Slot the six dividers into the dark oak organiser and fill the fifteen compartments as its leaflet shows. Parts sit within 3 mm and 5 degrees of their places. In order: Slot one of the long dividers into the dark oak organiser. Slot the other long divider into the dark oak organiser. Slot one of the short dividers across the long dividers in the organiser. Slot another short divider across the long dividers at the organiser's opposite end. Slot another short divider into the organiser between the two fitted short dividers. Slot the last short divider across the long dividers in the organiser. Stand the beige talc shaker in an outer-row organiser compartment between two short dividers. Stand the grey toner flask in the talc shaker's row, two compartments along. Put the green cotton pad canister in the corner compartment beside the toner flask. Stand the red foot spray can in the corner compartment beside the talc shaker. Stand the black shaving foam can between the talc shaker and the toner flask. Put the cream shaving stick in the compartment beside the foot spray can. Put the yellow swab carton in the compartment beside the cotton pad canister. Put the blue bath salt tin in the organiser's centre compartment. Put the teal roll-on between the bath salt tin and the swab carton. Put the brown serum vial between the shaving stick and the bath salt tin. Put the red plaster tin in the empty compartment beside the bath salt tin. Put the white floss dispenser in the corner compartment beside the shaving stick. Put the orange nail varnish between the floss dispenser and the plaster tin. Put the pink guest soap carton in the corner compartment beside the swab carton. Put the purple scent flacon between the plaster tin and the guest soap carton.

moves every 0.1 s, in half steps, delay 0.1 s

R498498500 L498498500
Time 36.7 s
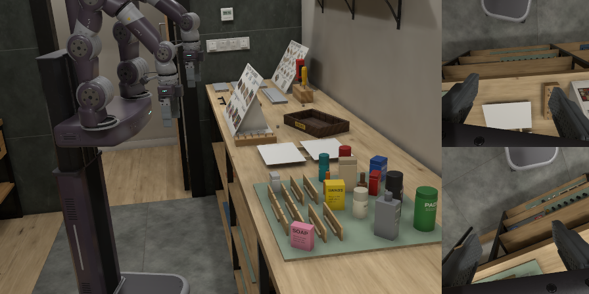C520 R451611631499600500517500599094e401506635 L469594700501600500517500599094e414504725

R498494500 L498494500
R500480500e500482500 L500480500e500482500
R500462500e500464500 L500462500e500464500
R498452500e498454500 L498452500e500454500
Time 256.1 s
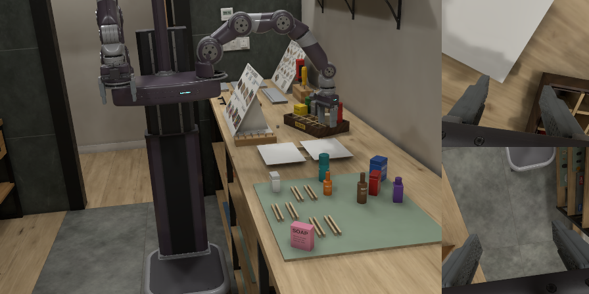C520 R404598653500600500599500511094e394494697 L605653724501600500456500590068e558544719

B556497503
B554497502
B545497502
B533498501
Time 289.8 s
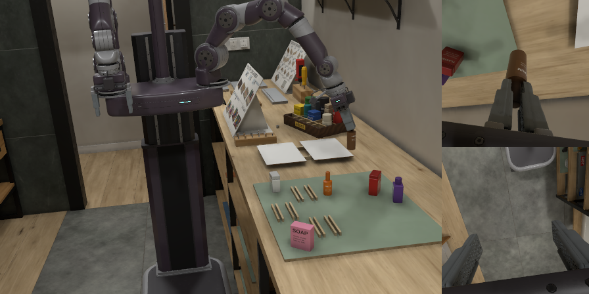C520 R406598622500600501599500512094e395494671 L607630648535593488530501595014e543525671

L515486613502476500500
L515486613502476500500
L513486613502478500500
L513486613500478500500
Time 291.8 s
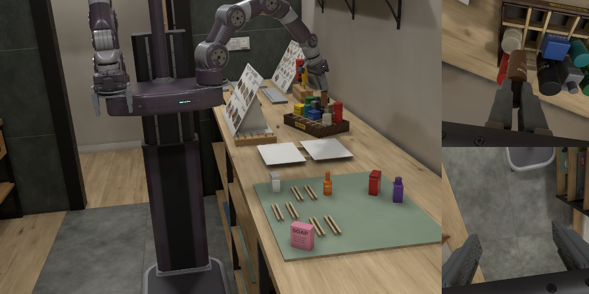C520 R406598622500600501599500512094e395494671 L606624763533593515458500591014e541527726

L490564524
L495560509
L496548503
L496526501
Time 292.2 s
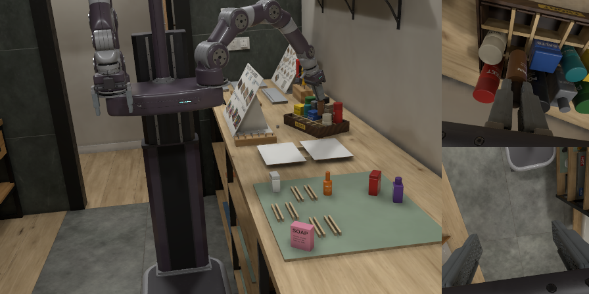C520 R407598622500600501599500512094e395494671 L605637767533593516457500590014e544535730

hold
hold
hold
hold
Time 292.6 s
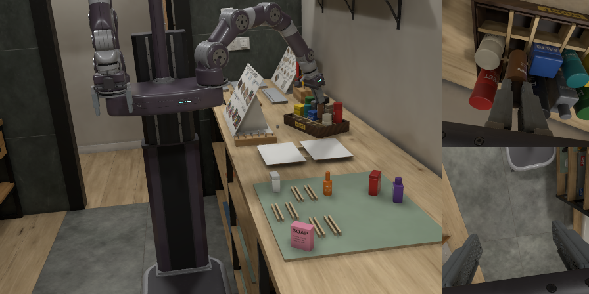C520 R406598622500600501599500512094e395494671 L605638767533593516457500590014e544536730

hold
L497498496
L497498494
hold
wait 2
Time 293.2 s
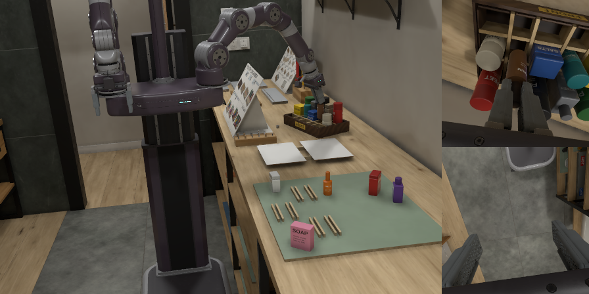C520 R406598622500600501599500512094e395494671 L605638766533593516457500590014e544536730

L500508498500498500500
L500518498
L500526498
L498530498
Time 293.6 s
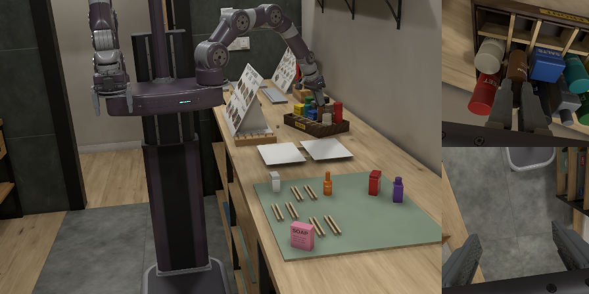C520 R406598622500600501599500512094e395494671 L605642767533593516456500590014e545539730

L498532498
L498530498
L498528498
L498524498
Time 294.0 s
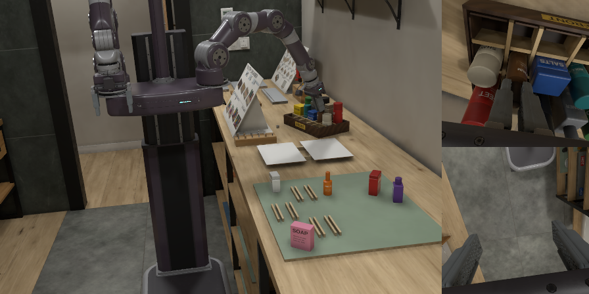C520 R406598622500600501599500512094e395494671 L605649767532593516456500590014e547544731

L498516498
L497512496
hold
L498500498
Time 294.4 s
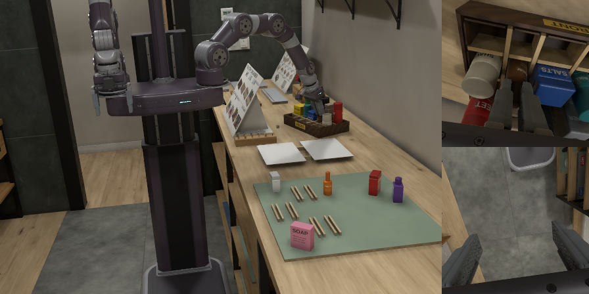C520 R406598622500600501599500512094e395494671 L605652766533593516456500590014e547547732

hold
hold
L500498500500500498500
L500498500502500498500
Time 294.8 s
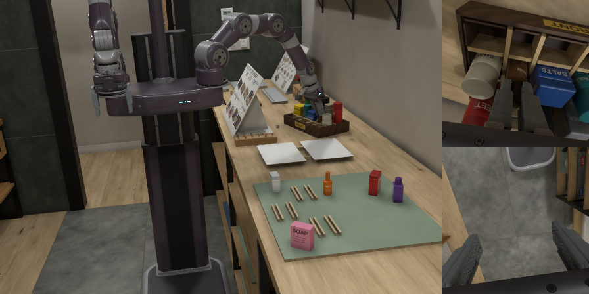C520 R406598622500600501599500512094e395494671 L605652766533593516456500590014e547547732

L500498500501502496500
L500498500501502496500
hold
hold
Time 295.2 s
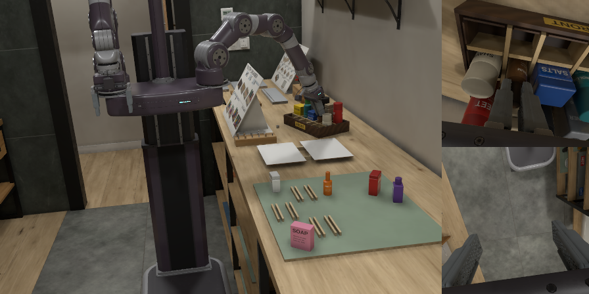C520 R406598622500600501599500512094e395494671 L605652767535592516457500590014e547547732

L498500498500500500510
L498500498500500500506
hold
hold
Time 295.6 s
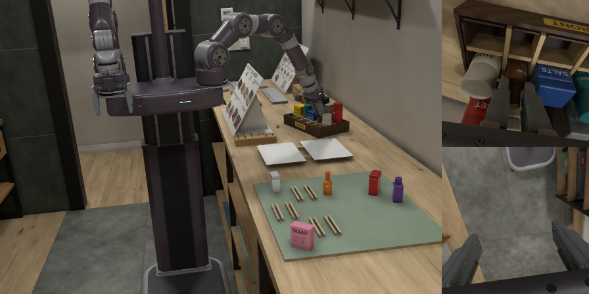C520 R406598622500600501599500512094e395494671 L605653767535592516457500590020e547547732

hold
hold
L498468498
L501438496
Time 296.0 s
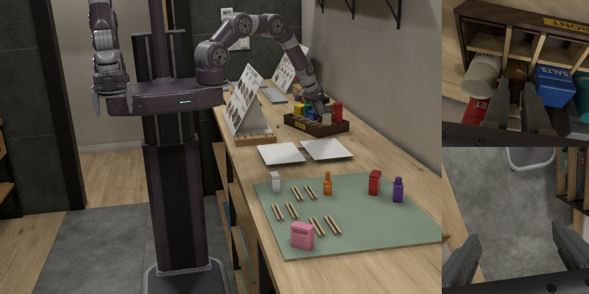C520 R406598622500600501599500512094e395494671 L605651767535592516457500590020e546546732

L510426484502502500500
L521436466500504500500
L538456439500508500500
L551476415500512500500
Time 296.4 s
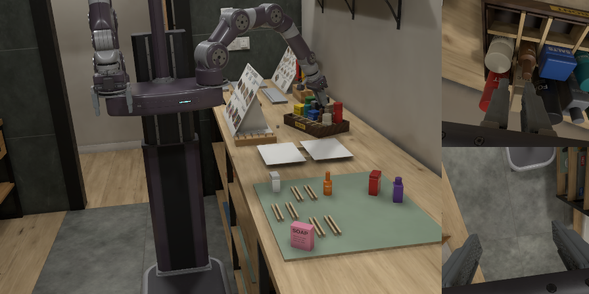C520 R406598622500600501599500512094e395494671 L610638760536592516460500592020e546536726

L554490400500514502500
L550496396500516502500
L545498395500516500500
L539498392498518498500
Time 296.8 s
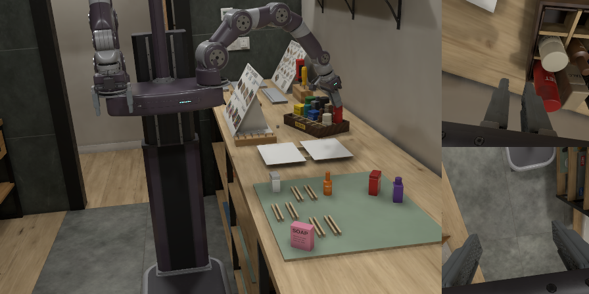C520 R407598622500600501599500512094e395494671 L621637738536592512470499595020e552536715

L532498389498520498500
L528500388498520500500
L522500387500520500500
L517500384500522500500
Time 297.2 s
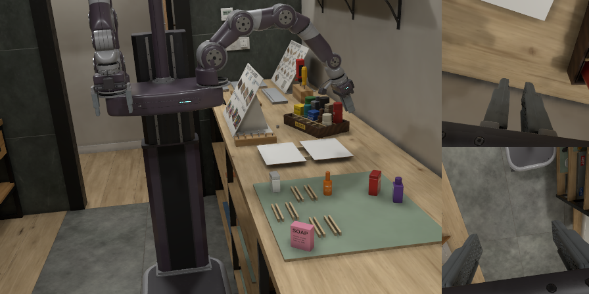C520 R406598622500600501599500512094e395494671 L628637715537592507484499599020e555537703

L511498385498522500500
L507498383498522500500
L501498384500522500500
L497498385500522500500
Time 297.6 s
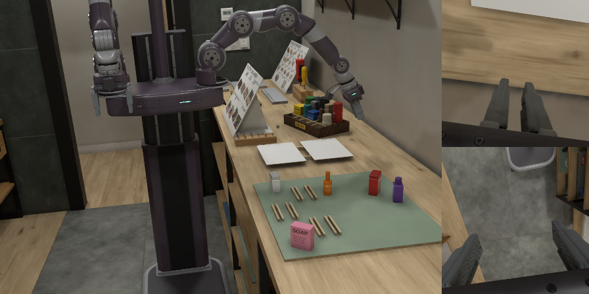C520 R406598622500600501599500512094e395494671 L630638690537593501500499600020e556538691

L493498386498522500500
L489500386498522500500
L485500387498522500500
L483500387498522500500
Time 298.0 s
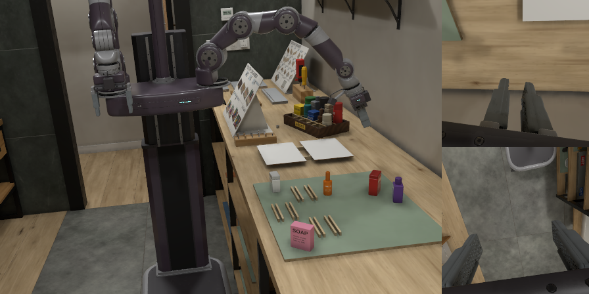C520 R406598622500600501599500512094e395494671 L628638665537593495515499599020e556539679

L481498386498522500500
L479498386498522500500
L477498388498520500500
L475500389498520500500
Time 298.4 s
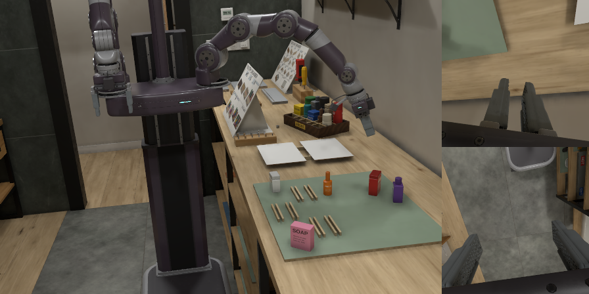C520 R406598622500600501599500512094e395494671 L624638641535593489530500595020e553541667

L473500389500520500500
L473498389500520500500
L473498389498518500500
L474500391498516500500
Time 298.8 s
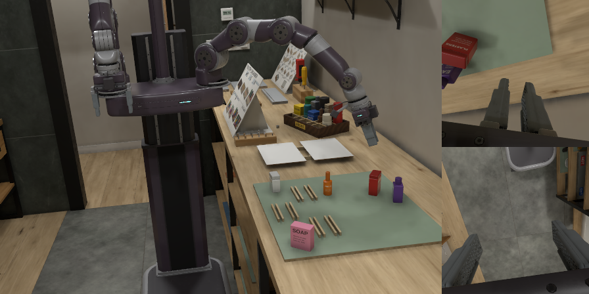C520 R406598621500600501599500512094e395494671 L619638617533593485543499590020e550546655

L473506397498514500500
L476514407498514500500
L483522434498510500500
L489526461
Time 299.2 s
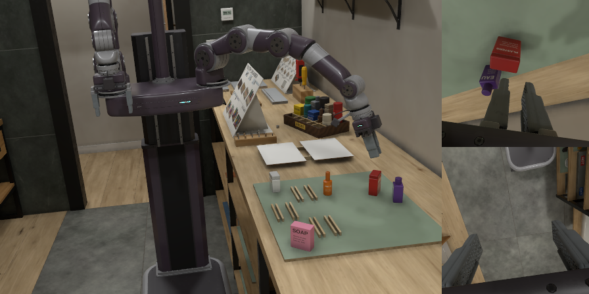C520 R406598621500600501599500512094e395494671 L615642597531593482552500586020e548556645

L495518485498502498500
hold
L498498502
hold
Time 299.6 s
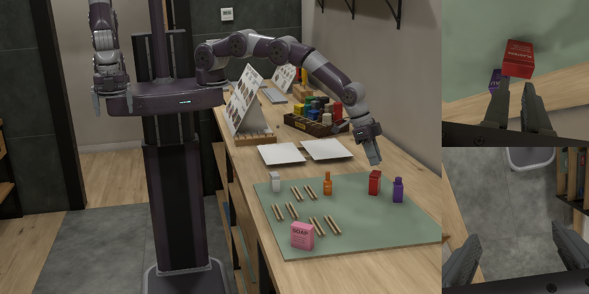C520 R406598622500600501599500512094e395493671 L614644595531593481552500585020e548559644

L498498500500500500540
L498502502500500500540
L496506503500500500534
L497514505
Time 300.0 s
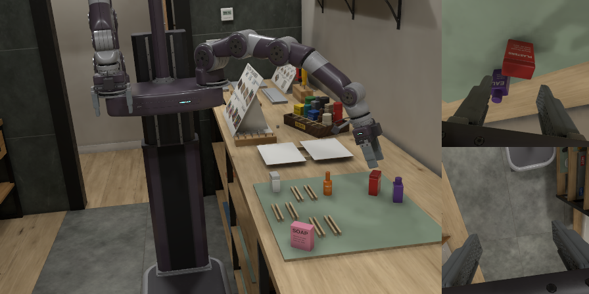C520 R406598621500600501599500512094e395494671 L614645595531593481552500585068e548560644

L496522503
L496532503
L498534502500498498500
L496534503
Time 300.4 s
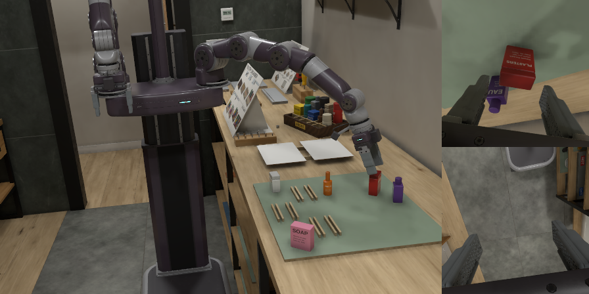C520 R406598621500600501599500512094e395494671 L614652595531593481552500586068e548566644

L496526503
L498518502
L498512502
L498506500
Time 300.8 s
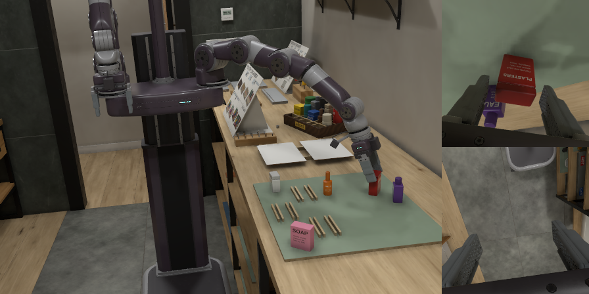C520 R406598621500600501599500512094e395494671 L614657595532593481552500586068e548570644

hold
hold
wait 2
L498496502
L497494505
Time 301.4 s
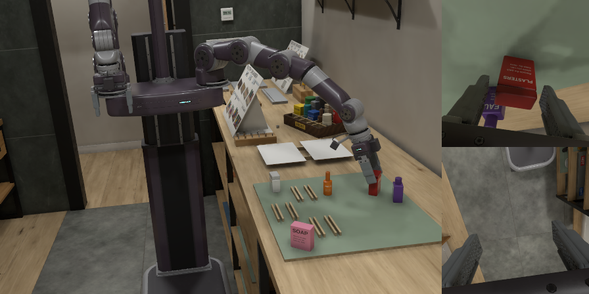C520 R406598621500600501599500512094e395494671 L614658595532593481552500586068e548571644

hold
L497496505
hold
hold
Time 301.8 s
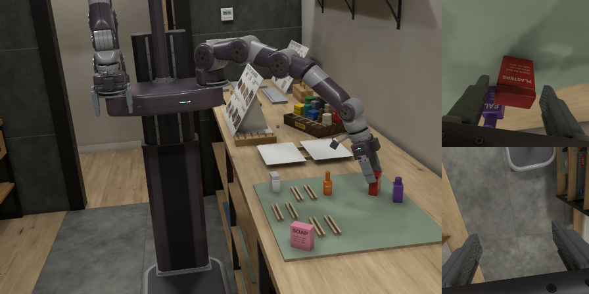C520 R406598621500600501599500512094e395494671 L614657596532593481552500586068e548570644

L498498502500500500475
hold
hold
hold
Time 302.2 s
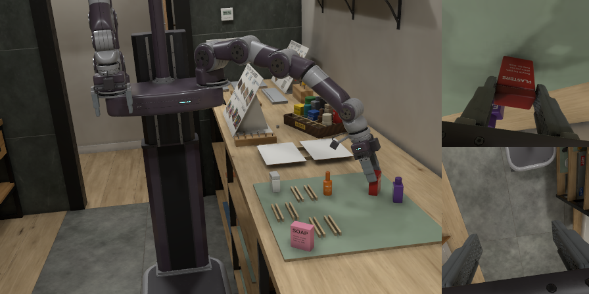C520 R406598621500600501599500512094e395494671 L614657596532593481552500586047e548570644

hold
hold
L499472508500500500504
L499448518500498500500
L502436548500494500500
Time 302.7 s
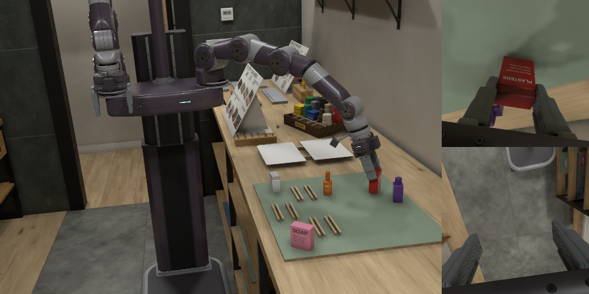C520 R407598621500600501599500512094e395494671 L614653597532593481551500586047e548564645

L507442580500492500500
L510450598500488502500
L511460606500486502500
L512466608502486502500
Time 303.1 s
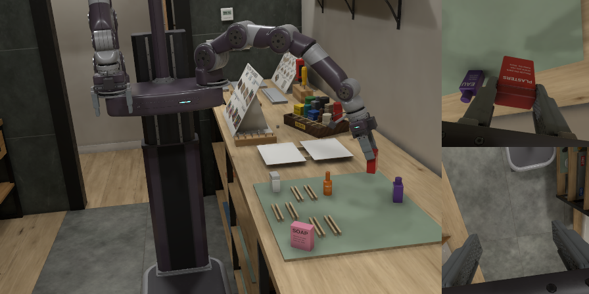C520 R406598622500600501599500512094e395494671 L617642616533593483544500590047e550547654

L512466608502484500500
L512468608502484500500
L510472610500484500500
L509478612500482502500
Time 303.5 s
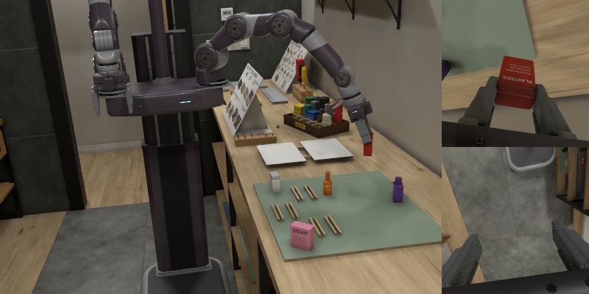C520 R406598621500600501599500512094e395494671 L619637638535593487534500594047e551538666

L509480614502480500500
L507484612502480500500
L507486612500480500500
L505486613500480502500
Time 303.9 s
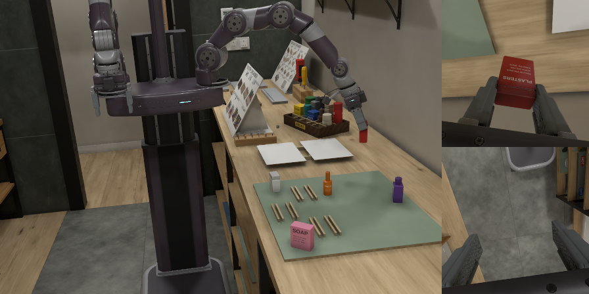C520 R406598622500600501599500512094e395494671 L621633662536593492520501598047e551532678

L503484613502480502500
L498484612502480500500
L496484612502480500500
L494484612500480500500
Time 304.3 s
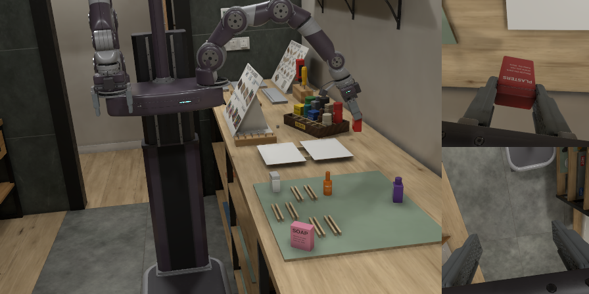C520 R406598622500600501599500512094e395494671 L622631685537593497506500600047e551529689

L492484613500480500500
L486486612502478500500
L482486612502478500500
L478484611502480500500
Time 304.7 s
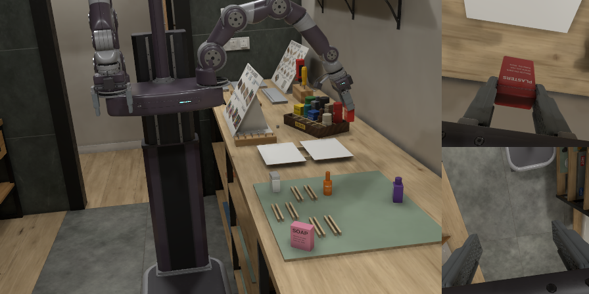C520 R406598622500600501599500512094e395494671 L619628709537593503491501600047e549526701

L474484610502480500500
L469484608502480500500
L465486607500480502500
L461486604500482502500
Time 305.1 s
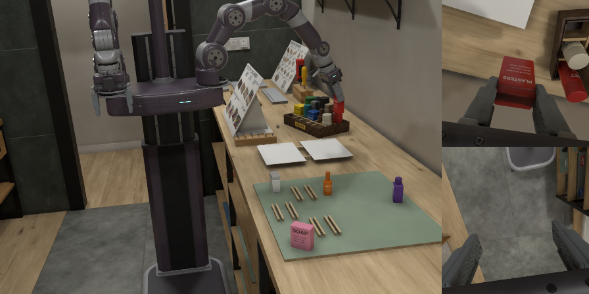C520 R406598622500600501599500512094e395494671 L613625731536593508477501597047e545524711

L457486605502484500500
L450486602502484500500
L445486598502484500500
L444490592502484500500
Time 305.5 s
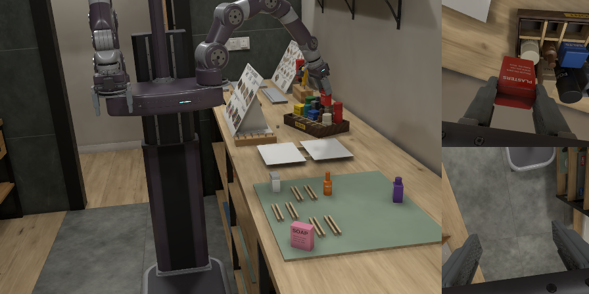C520 R406598622500600501599500512094e395494671 L604623753535593512467500594047e539522721

L445500582500486500500
L449528569500490502500
L457554556502492502500
L466574542502494500500
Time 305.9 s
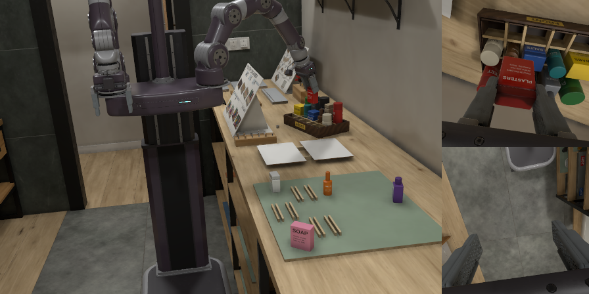C520 R406598622500600501599500512094e395494671 L594628768533593515459500591047e535526730

L472580529502494500500
L481568517
L488548510
L492524503
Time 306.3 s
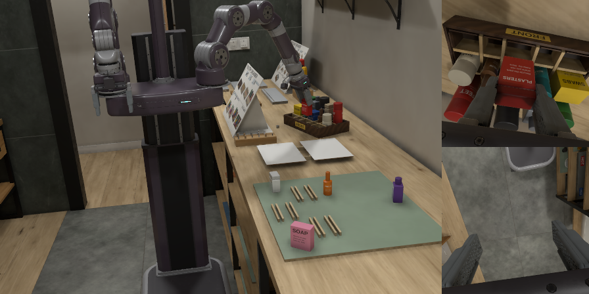C520 R406598622500600501599500512094e395494671 L590643773533593516457500590047e537536735

hold
hold
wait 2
L499498496
L499498494
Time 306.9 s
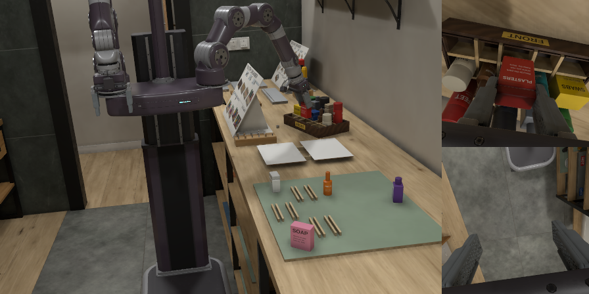C520 R406598622500600501599500512094e395494671 L589644773533593516457499590047e537537735

L499498494
hold
hold
hold
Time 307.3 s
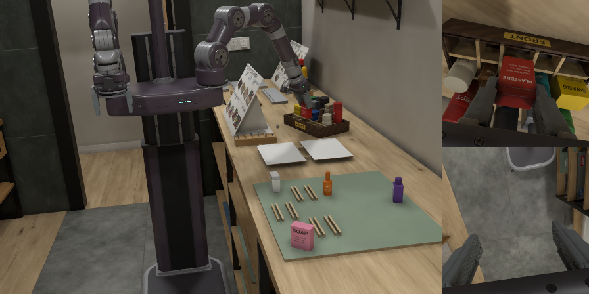C520 R406598622500600501599500512094e395494671 L590644773533593516457499590047e537537735

L498508498498500500500
L496520499
L495528497
L497528496
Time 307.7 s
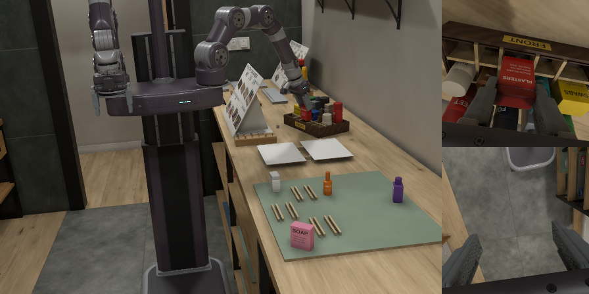C520 R406598622500600501599500512094e395494671 L589648773533593515457500590047e538540736

L498530498
L498530498
L498530498
L500524498
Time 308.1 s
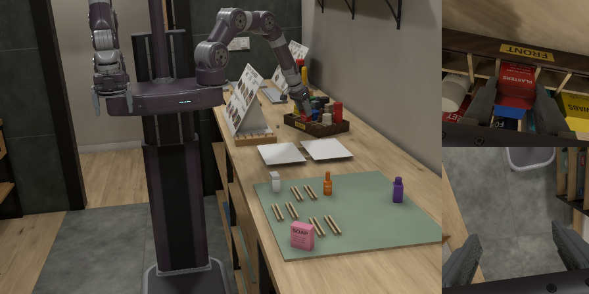C520 R406598622500600501599500512094e395494671 L589655773533593515457500590047e539546737

L498518498
L497512496
L498506498
hold
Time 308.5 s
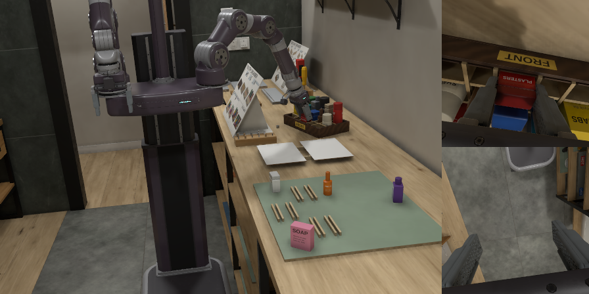C520 R406598622500600501599500512094e395494671 L589658773533593516457500590047e539549737

hold
hold
L500500498500500500515
hold
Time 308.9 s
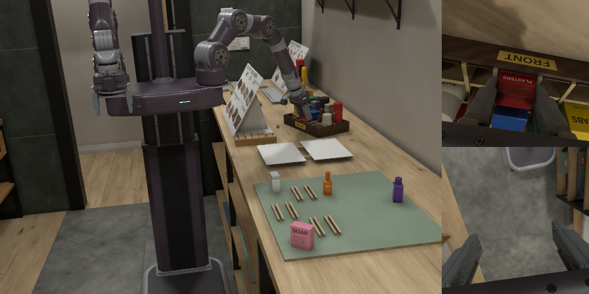C520 R406598622500600501599500512094e395494671 L589658773533593515457500590062e539549737

hold
hold
hold
hold
L498468498
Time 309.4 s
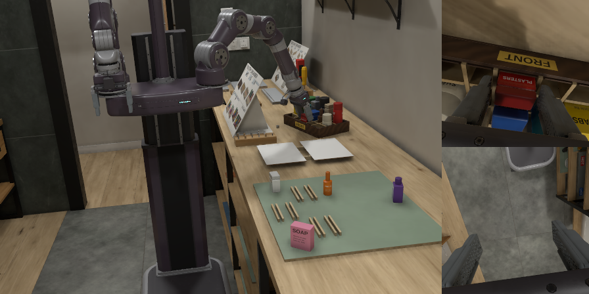C520 R406598622500600501599500512094e395494671 L589658773533593515457500590062e539549737

L499440496
L500428478502500502500
L502434453
L508450424501502506500
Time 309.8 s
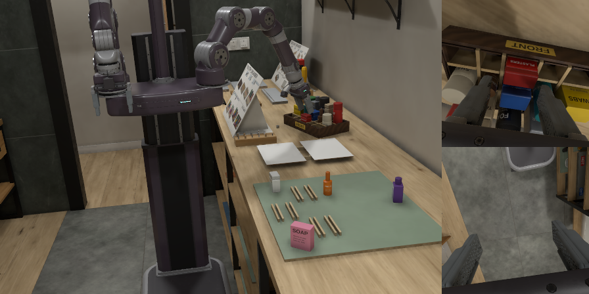C520 R406598622500600501599500512094e395494671 L590646768532593516457499590062e538537733

L510470401499504506500
L510486389497504507500
Re500502500 L507494383497506505500e529470444
L503496382495508505500e523478443
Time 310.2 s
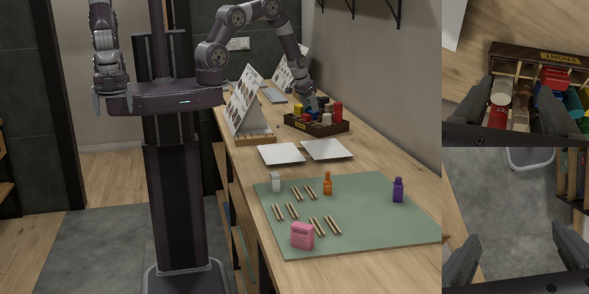C520 R407598622500600501599500512094e395494671 L592642746529595515460498592062e544528722

L498498381493508505500e516484439
L494498379491508506500e512486437
L490498378491508506500
L486498379491508506500
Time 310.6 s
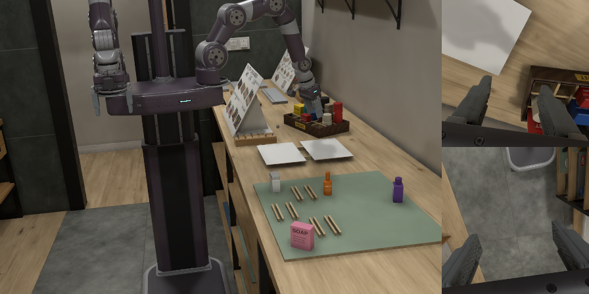C520 R406598622500600501599500512094e395493671 L591642722526596508465502594062e546524709

L482498379493508507500
L478498380493508509500
L472498381493508509500
L466498382493508509500
